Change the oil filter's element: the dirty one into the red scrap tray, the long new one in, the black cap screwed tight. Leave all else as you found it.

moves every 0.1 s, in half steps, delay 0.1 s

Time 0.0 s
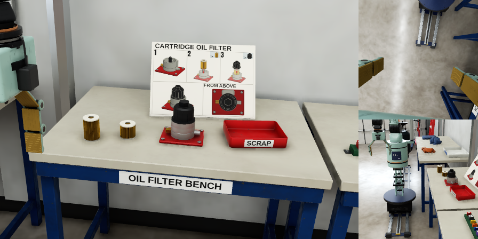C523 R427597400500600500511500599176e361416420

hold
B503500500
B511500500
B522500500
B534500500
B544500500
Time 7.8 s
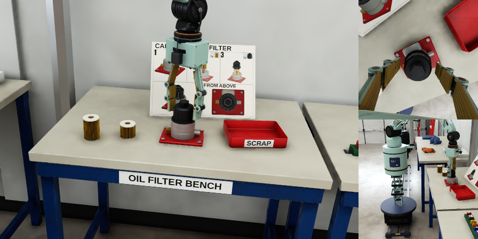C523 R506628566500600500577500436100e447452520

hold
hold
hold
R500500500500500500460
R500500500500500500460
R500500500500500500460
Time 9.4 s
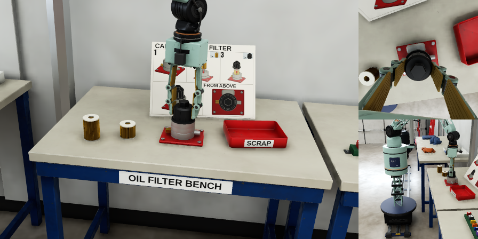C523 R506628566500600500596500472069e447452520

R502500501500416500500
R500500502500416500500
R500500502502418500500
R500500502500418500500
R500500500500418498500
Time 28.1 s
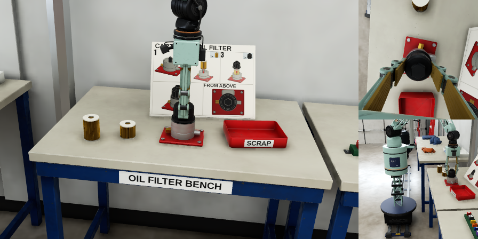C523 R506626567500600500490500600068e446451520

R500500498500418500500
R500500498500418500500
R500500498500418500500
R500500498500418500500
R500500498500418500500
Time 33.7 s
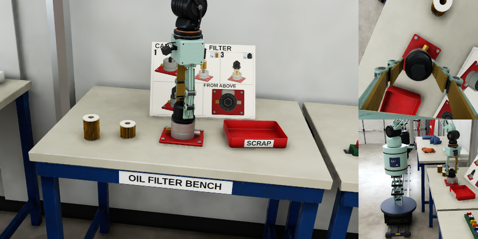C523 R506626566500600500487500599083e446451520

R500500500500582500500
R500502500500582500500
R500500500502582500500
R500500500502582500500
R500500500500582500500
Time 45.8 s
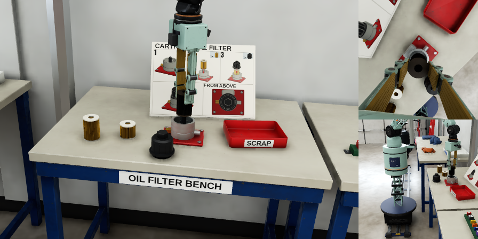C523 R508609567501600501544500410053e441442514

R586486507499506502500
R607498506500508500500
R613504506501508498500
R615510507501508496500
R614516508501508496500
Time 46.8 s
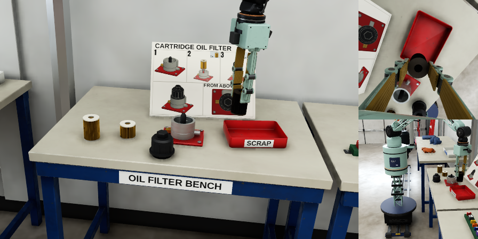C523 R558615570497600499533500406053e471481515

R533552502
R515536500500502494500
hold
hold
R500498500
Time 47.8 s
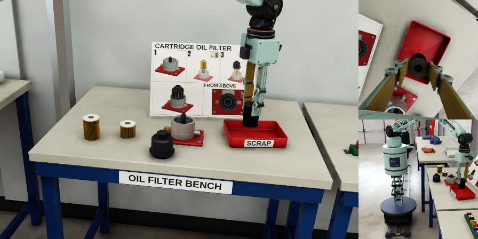C523 R565624570500600500532500405053e473487516

hold
hold
R500522500
R500544500
R502556500
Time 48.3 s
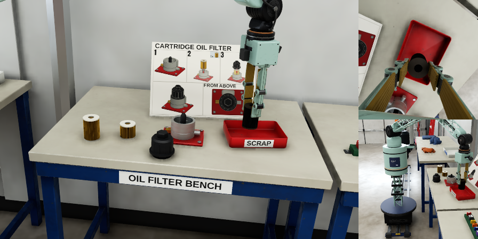C523 R565629570500600500532500405053e474490517

R502544500
R500530500
R500520500
R500506500
R500502500
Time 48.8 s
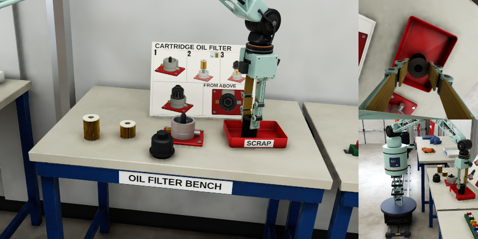C523 R565636570500600500532500405053e476494517

hold
hold
R500502500500500500529
hold
hold
hold
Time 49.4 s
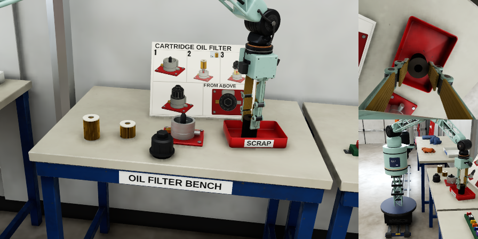C523 R565636570501600500532500405065e476494517

hold
hold
R500486500
R500460500
R494442500
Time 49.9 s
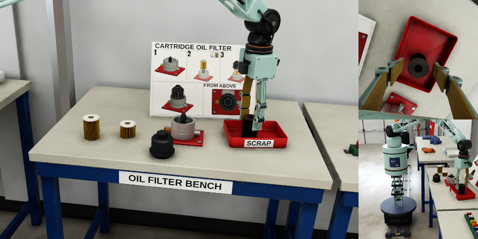C523 R565634570501600500532500405082e475492517

R481442499
R456460497500498502500
R426472494499496502500
R400482490499494502500
R388488492499494502500
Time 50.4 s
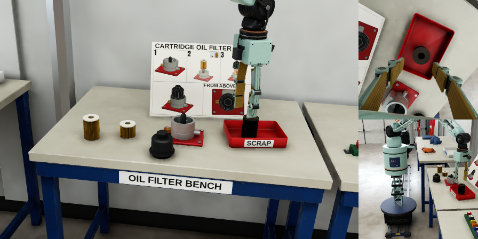C523 R551623569501600501534500406082e466473516

R386490490499494502500
R384492491499492502500
R382494491499492504500
R382496489497492505500
R386498490497492505500
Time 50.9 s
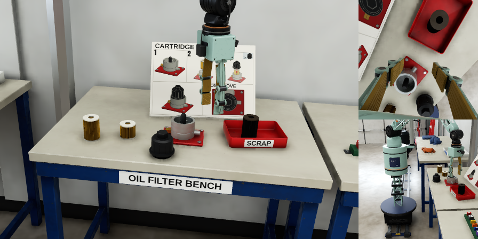C523 R520621566502600501540500408082e451453516

R384498491497492505500
R384498489497492505500
R384498491497490505500
R384500491497490505500
R384500491497490505500
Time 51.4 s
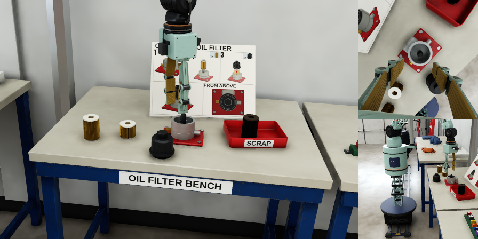C523 R493621564502600501547500412082e436440518

R384502491499490504500
R386502490499488504500
R384502491499488504500
R384504491497488505500
R384504491497486505500
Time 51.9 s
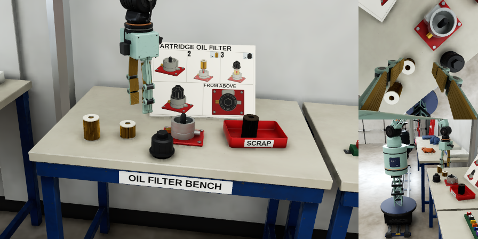C523 R463621561503600501555499417082e421431521

R384506491499486504500
R390506491499486504500
R399508491499486504500
R416512493497488505500
R436514494499490504500
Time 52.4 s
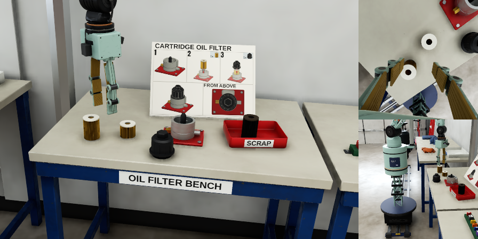C523 R434623558502600501565499424082e408427527

R462512497
R485506500499498504500
hold
hold
hold
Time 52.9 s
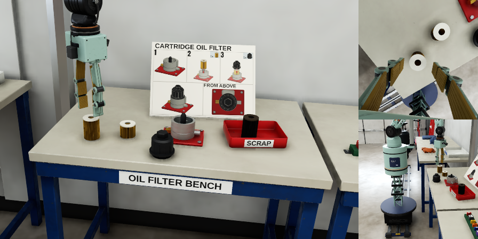C523 R428624558501600500568499426082e406427528

R500518502
R500534502
R500548502
R500546502
R500540500
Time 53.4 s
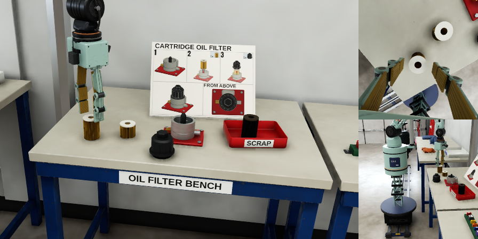C523 R428632558500600499568500426082e411434534

R500532502
R500516498
R500506500
hold
hold
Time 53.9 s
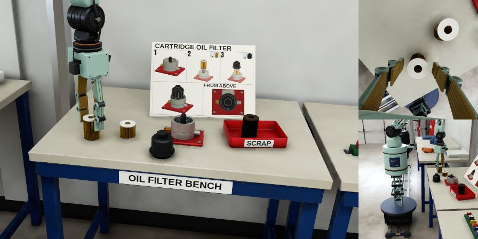C523 R428637558500600500568500426082e412437537

hold
hold
R500498500
hold
R500498500
hold
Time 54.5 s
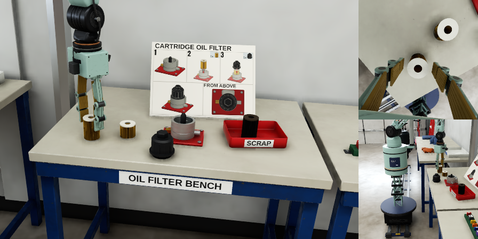C523 R428637558500600500568500426082e412437536

hold
R500500500500500500463
hold
hold
hold
hold
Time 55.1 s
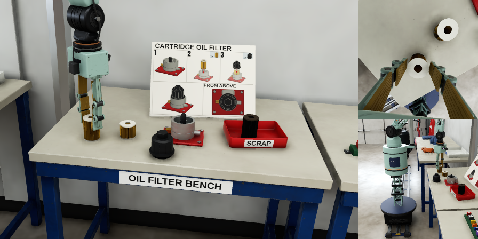C523 R428637558500600500568500426053e412437536

hold
R500496500
R500472500
R504446501500500500490
R523424502500504502500
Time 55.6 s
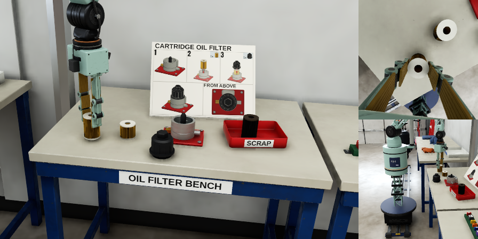C523 R428631558501600500568500426053e410433533

R547418505500506502500
R574426508499510502500
R593440509498512500500
R608456511498514500500
R612466510500514498500
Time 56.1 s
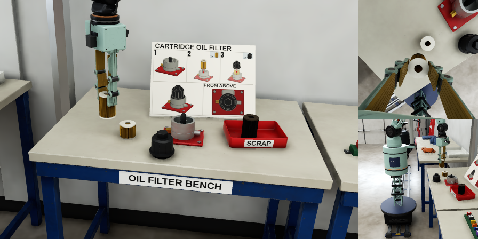C523 R447614560499600500561501421053e413424519

R615474512499514496500
R615482512499512496500
R615486512499512496500
R616490511501512496500
R616494511501512496500
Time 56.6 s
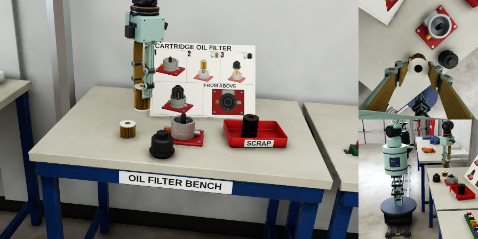C523 R476608563498600499551501414053e426430515

R616498511501510496500
R608504511501508496500
R598508510503508495500
R574514508
R551516505501504496500
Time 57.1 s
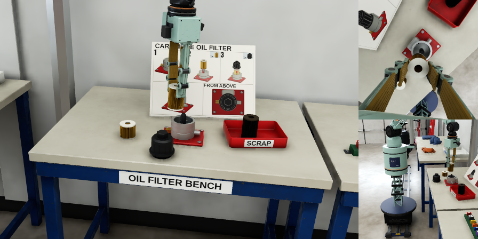C523 R504609566498600500545501411053e439440515

R526512504500502494500
hold
hold
hold
hold
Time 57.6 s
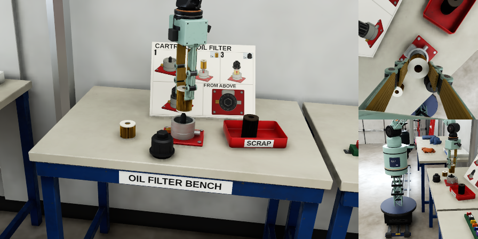C523 R506610566500600500544500410053e440441515

hold
R500508500
R500516500
R500524500
R500528500
R500534500
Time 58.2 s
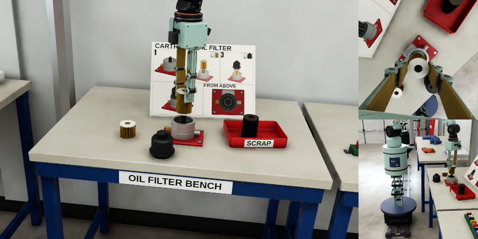C523 R506614566500600500544500410053e442444516

R500540500
R500542500
R500542500
R500536500
R500528500
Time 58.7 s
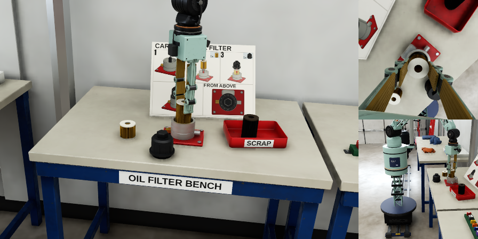C523 R506625567500600500544500410053e446450519

R500520500
R500514500
R500506500
hold
hold
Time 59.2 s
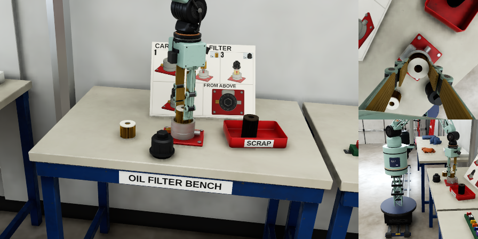C523 R506628567500600500544500410053e447452520

R500500500
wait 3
R500500500500500500540
R500500500500500500540
R500500500500500500540
R500500500500500500540
R500500500500500500540
R500500500500500500540
hold
hold
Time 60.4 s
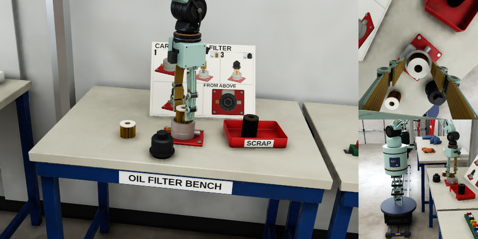C523 R506628567500600500544500410091e447452520

hold
hold
R500492500
R500468500
R497446497
R493440487
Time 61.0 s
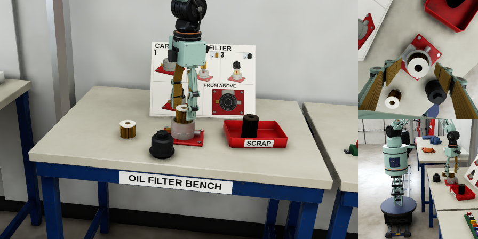C523 R506624567500600500544500410096e445448518

R484452471500502500500
R468472440499504502500
R456488416499506502500
R450502403500508502500
R448514404499508502500
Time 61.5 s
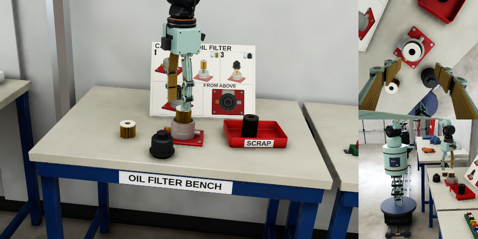C523 R498616553501600501541500409096e440436508

R452526411499506502500
R461536429497506503500
R476540455
R488534478
R496520493
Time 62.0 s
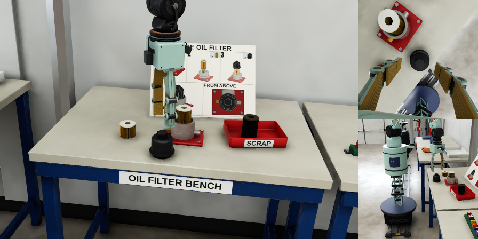C523 R489623535500600501536501407096e442435503

hold
R500500500
hold
hold
R502522500
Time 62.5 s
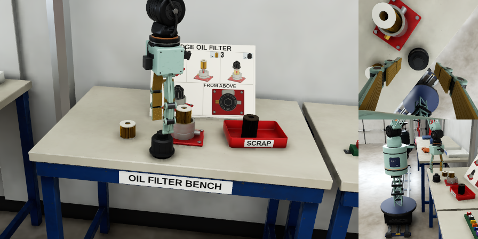C523 R488625534500600500536500407096e442436504

R504544501
R504564501
R500566500
R500558500
R500544500
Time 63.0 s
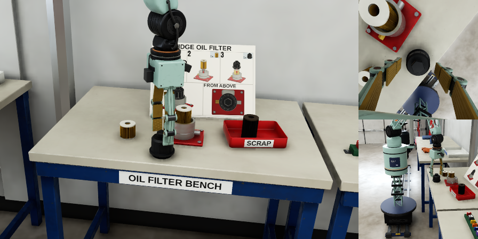C523 R489639534499600500536500407096e450446508

R500520500
hold
R500500500
hold
hold
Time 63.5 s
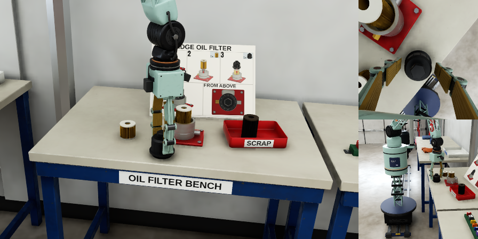C523 R489642534500600500536500407096e452448509

hold
R500498500500500500462
hold
R500500500
hold
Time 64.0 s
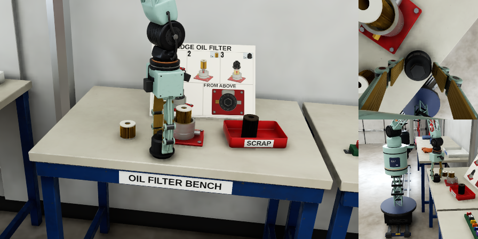C523 R489642534500600500536500407069e451448509

hold
hold
R500488500
R500468500
R500440502
R504420507
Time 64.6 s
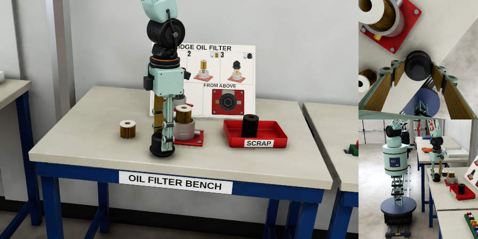C523 R489638534500600500536500407069e448443507

R509410520
R517410533498498500500
R525418549498496500500
R532430562500494502500
R540446574500494502500
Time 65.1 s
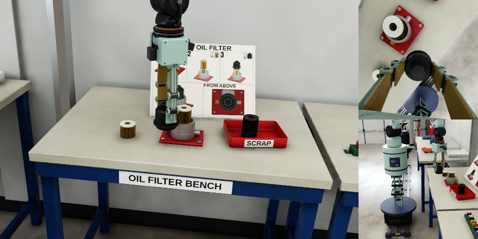C523 R493615542500600500538500408069e438433505

R544462582500494500500
R542478582502494500500
R540492574501494498500
R532506560
R522516544503498497500
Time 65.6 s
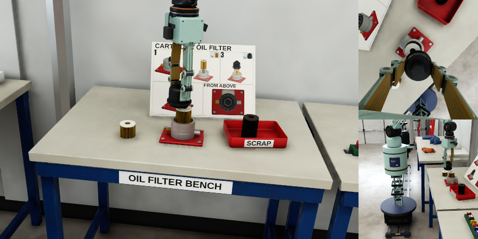C523 R503608562499600499543499410069e439439513

R513516526503498497500
R507508511
hold
hold
hold
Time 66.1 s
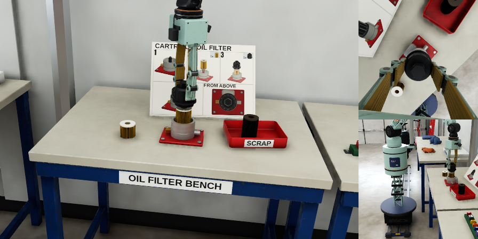C523 R506610567500600500544500410069e440441515

R500510500
R500518500
R500530500
R500536500
R500542500
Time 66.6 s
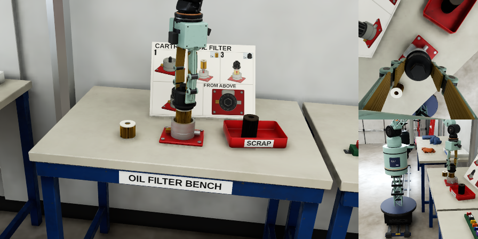C523 R506615566500600500544500410069e443445517

R500542500
R500534500
R500528500
R500520500
R500514500
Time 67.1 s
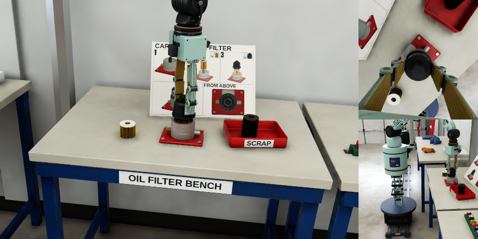C523 R506624567500600500544500410069e446450519

R500508500
hold
hold
R500502500500522500500
R500502500500546500500
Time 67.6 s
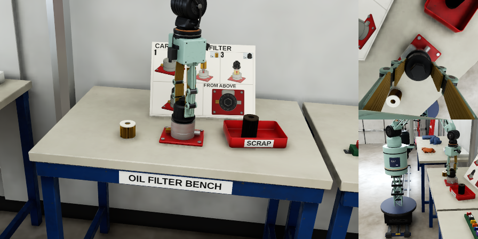C523 R506625567500600500543500410069e446450520

R500504500500566500500
R500504498502578500500
R500504498502584500500
R500504498502584501500
R500502500502584501500
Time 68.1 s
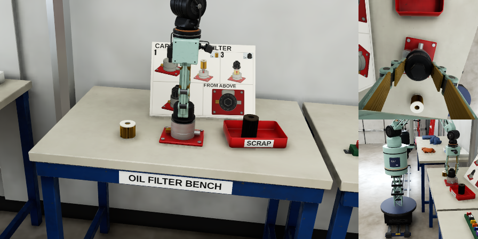C523 R506625567501600500478500402069e446450520

R500502500502586500500
R500502498500586498500
R500502498500584500500
R500502498502584501500
R500502498502584500500
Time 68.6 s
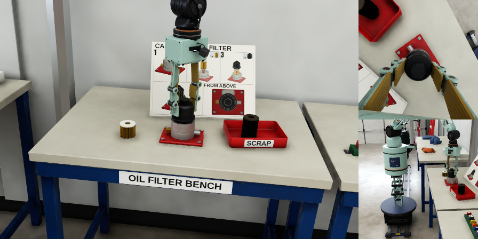C523 R506625567500600500416500446069e446450519

R500502498500584500500
R500502498498584500500
R500502498500584500500
R500502498500584500500
R500502498500584500500
